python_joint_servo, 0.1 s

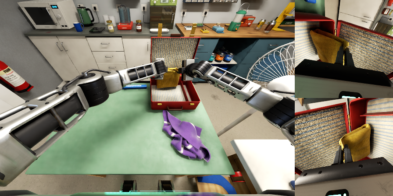R joints 59 40 -66 81 -145 40 134, 673 -208 164, 81 17 -56, -56 -4 -83, 6. L joints 73 -7 -86 46 -156 46 160, 685 -86 164, 81 -17 -56, 56 -3 83, 6. Torso joints 457. Base. Head 0 49. Camera 119 0 527, 66 0 -75, 0 -100 0
right.servo_j([1.032, 0.694, -1.152, 1.407, -2.529, 0.699, 2.334])
right.gripper.move(0.006)
left.servo_j([1.271, -0.122, -1.504, 0.799, -2.717, 0.811, 2.791])
left.gripper.move(0.006)
torso.move(0.457)
base.move(0.000, 0.000, 0.000)
head.move(-0.001, 0.849)

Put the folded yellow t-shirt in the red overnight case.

right.servo_j([1.006, 0.713, -1.149, 1.442, -2.520, 0.722, 2.339])
right.gripper.move(0.003)
left.servo_j([1.257, -0.102, -1.508, 0.849, -2.689, 0.846, 2.791])
left.gripper.move(0.003)
